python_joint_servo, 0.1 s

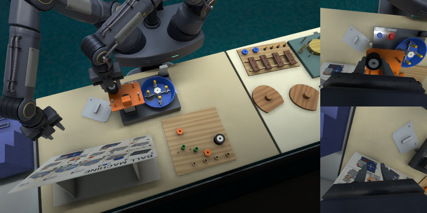R joints 28 29 -5 78 -16 63 -56, 455 -502 183, 0 0 -100, -49 87 0, 41. L joints -60 63 0 64 -10 71 65, 339 -261 208, 0 0 -100, -1 100 0, 43. Torso joints 511. Base. Camera 781 -185 913, -40 11 -91, 27 96 0
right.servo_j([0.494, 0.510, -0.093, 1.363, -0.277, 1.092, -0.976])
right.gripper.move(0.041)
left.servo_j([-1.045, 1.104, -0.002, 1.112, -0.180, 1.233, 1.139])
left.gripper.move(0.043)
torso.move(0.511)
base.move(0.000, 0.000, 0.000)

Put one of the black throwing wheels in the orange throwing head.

left.servo_j([-1.040, 1.120, -0.005, 1.137, -0.183, 1.191, 1.141])
left.gripper.move(0.034)
